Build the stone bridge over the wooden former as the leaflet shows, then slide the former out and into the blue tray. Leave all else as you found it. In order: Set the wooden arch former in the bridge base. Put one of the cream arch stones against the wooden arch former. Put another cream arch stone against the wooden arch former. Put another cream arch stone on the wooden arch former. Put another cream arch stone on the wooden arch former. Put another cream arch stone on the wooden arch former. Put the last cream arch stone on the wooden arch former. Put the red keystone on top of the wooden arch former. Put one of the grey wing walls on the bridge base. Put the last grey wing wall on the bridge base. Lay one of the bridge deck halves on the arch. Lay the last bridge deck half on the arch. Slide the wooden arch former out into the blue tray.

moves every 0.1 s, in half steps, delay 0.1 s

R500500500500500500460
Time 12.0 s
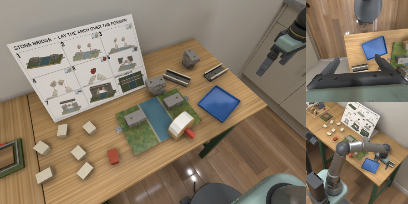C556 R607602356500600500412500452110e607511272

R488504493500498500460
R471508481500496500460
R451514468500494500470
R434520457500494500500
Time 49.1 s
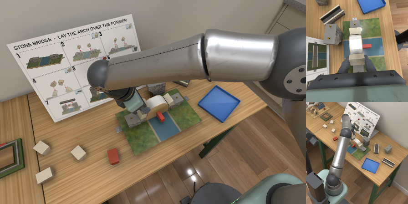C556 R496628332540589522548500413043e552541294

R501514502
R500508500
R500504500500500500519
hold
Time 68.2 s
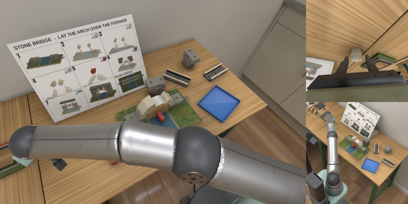C556 R406646298456587524453500412051e520576272

R497512502
hold
R500504500
R500500500500500500460
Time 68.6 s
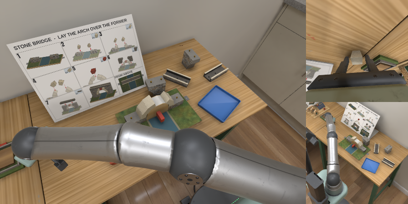C556 R406649298456586524453500412051e519579272

R500500500500500500460
R500500500500500500460
R500500500500500500490
R502498499500500500490
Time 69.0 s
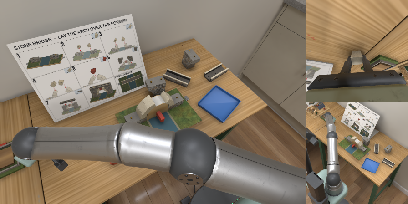C556 R406649298456586524453500412031e519579272

R504484500500500500490
R512468497
R536464489
R565470482
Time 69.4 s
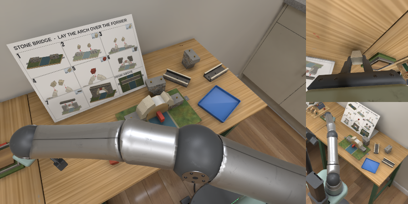C556 R408644297456586524453500412031e521574272

R583478477e555392500
R589488476
R583498477
R571504480
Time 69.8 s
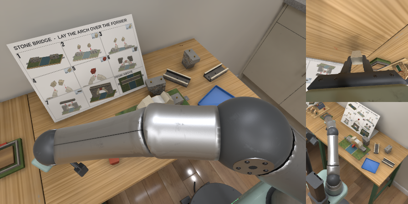C556 R426640293455586524453500412031e532552272

R548516486
R528522492
R511516495
hold
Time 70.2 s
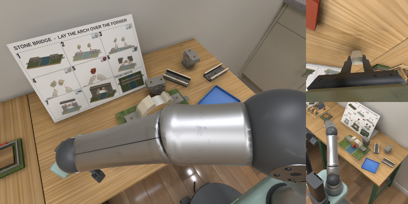C556 R435644290456586524453500412031e537544268

hold
R500512500
R500522500
R500524500
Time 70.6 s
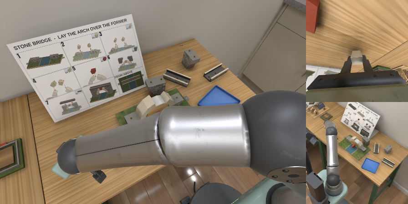C556 R435646290456586524453500412031e536545268

R500516500
R500508500
R500502500500500500519
hold
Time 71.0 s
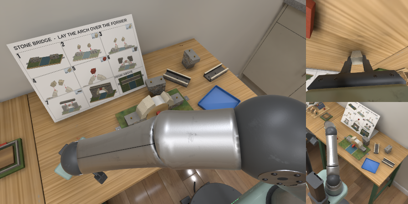C556 R435648290456586524453500412043e535546268

hold
hold
R500496500
R503476498498502501500
R508456495496508500500
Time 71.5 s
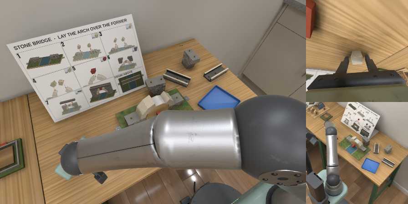C556 R435648290456587524453500412050e535546268

R508458495488526496500
R505470497478546492500
R501480497476554492500
R499482498478556492512
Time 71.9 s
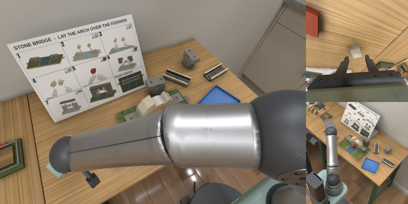C556 R437640289462590524436494423050e537543267

R496486498481558493500
R496490500483558492500
R494494499485558491500
R494498499487558492500
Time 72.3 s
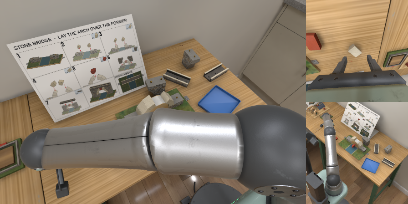C556 R436636289480595522407489464062e531550265

R496502498490558492500
R498506501493560493500
R498512501495560492500
R500516500495558492500
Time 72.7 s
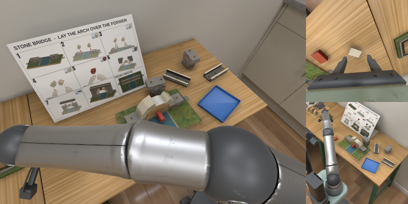C556 R435637289494598521400493504062e526558263

R503520501497554492500
R504522500500546493500
R502514499501526494500
R500504500502508499500
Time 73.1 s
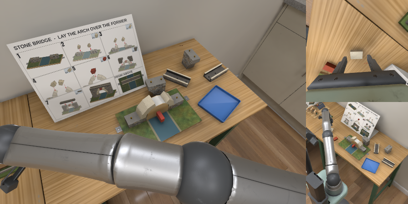C556 R436641288509598518410500544062e519573263

hold
hold
R501518502500500500500
R505532504
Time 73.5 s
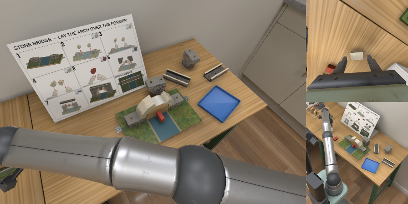C556 R436641288510598518412500547062e519574263

R503534505
R502526503
R503520501
R503514501
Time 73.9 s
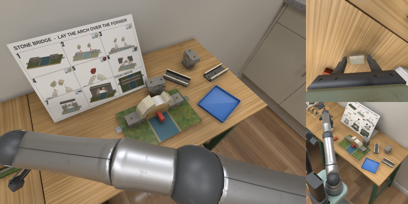C556 R436648289510598518412500547062e519575263

R500506500
hold
hold
R500500500500500500460
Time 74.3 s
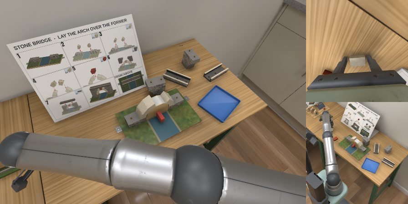C556 R437650289510598518412500547062e519575263

R500500500500500500460
R500500500500500500460
R500500500500500500490
R501498502500500500490
R505480504498502501490
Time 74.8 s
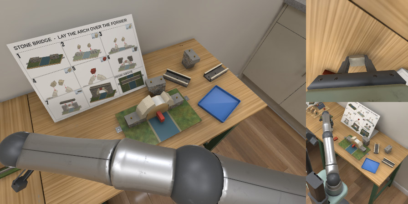C556 R437650289510598518412500547043e519575263

R514462510498504504500
R536450527497508507500
R559448540494514509500
R572448549492516510500e564394533
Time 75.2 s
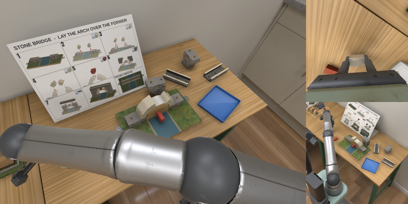C556 R441643292508598517413498550043e523565264

R576452551492514510500
R577454553492514510500
R580456553491514508500
R580458553491514508500
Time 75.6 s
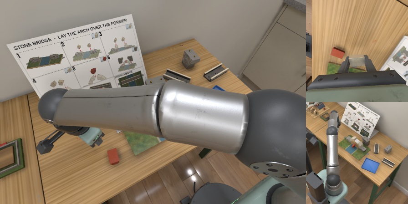C556 R457632303501599511420494560043e538543271

R578458554491514508500
R580458553493514507500
R580460553493516507500
R580458553491516508500
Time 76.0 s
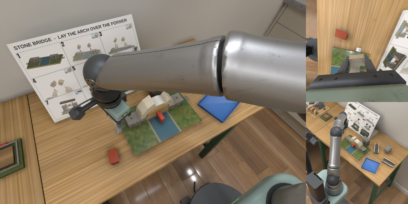C556 R475623315495600504427493569043e553531275

R578458554491514508500
R578462554490514507500
R581470555490514507500
R582484557490514507500
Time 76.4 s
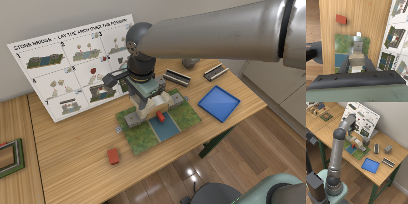C556 R492614327489599498436494577043e567523278

R579502552490514507500
R562530541490514507500
R542550528490514507500
R521552515492512505500
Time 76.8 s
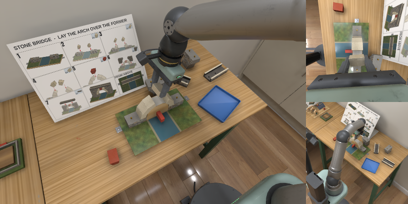C556 R509616339482598491447498585043e575521284

R509544506493508504500
R500524500497504502500
hold
hold
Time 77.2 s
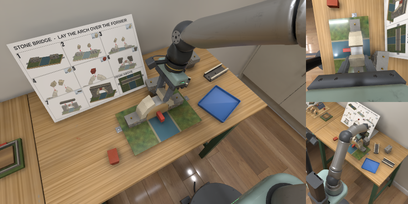C556 R511624340479597488451500587043e574522287

hold
R500512500
R500522500
R500522500
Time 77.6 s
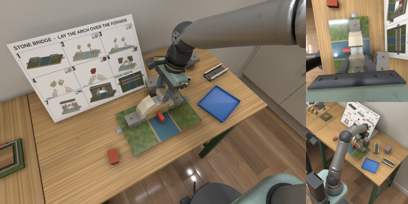C556 R511625340479597488451500587043e574523287

R502514499
R500506500
R498502501500500500519
hold
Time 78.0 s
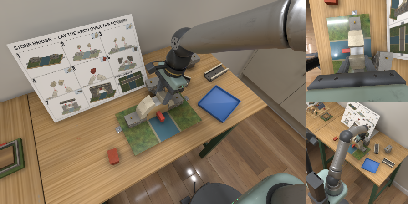C556 R511628340479597488451500587043e573523288

hold
hold
R500496500
R502476499
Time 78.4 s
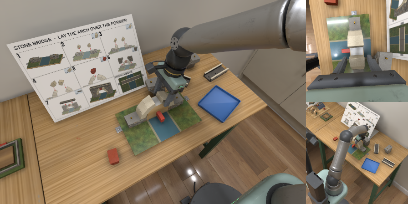C556 R511628340479597488451500587062e573523288

R502454499500500500504
R497434492502502496500
R488428482503504493500
R468446461502504492500
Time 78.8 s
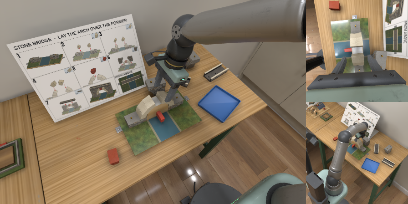C556 R511617339481598490452500588066e575521284

R454476444502506492500
R441506431503506493500
R439526428503504493500
R437540429503504491500
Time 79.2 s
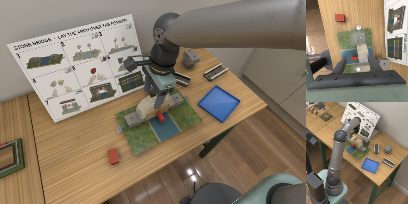C556 R498614324487599492456501590066e571520277

R438546430505504492500
R441548431503506493500
R442548433503506493500
R441548431503504493500
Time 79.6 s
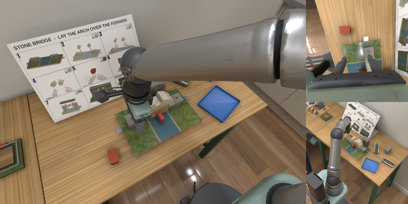C556 R487624310492600495459501591066e563523274

R442550433503504493500
R444552436505504492500
R450550442506504494500
R465544456504504495500
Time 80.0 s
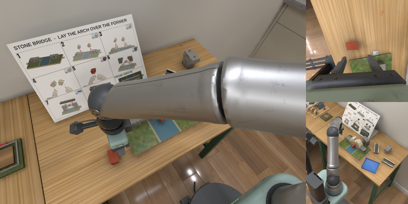C556 R474635296498600499462501593066e550530268

R478538474502504496500
R488522489
hold
hold
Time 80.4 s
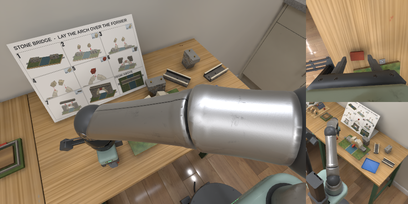C556 R470641291500600500464500593066e543536265

hold
R500518500
R503534501
R501534502
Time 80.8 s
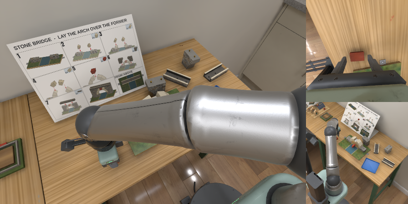C556 R470644291500600500464500593066e543536265

R500526500
R500520500
R502514499
hold
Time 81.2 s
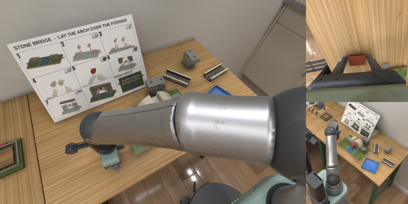C556 R470649291500600500464500593066e540539266

hold
R500500500500500500460
R500500500500500500460
R498500501500500500460
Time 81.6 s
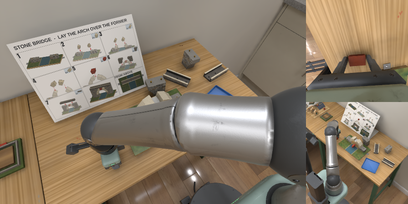C556 R470650291500600500464500593048e540539266

R500500500500500500490
R500496500500500500490
R501480502500500500490
R504460507500498500500
R518442524500496500500
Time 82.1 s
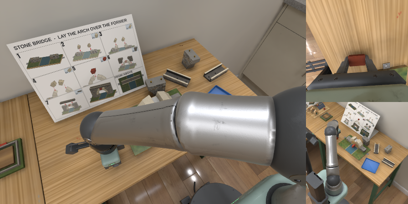C556 R470647291500600500464500593047e542537266

R533434543500496500500
R544434557500496500500e550464525
R551442565499494498500
R556448568499494498500
